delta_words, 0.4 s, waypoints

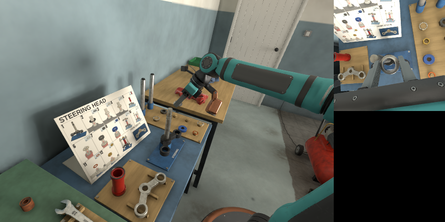R 93 372 692, -49 86 10, 35 9 93, 40. Camera 642, 6 52 85, 99 -11 0

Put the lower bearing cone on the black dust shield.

R left 33 up 3 near 27 ccw 2 close 10
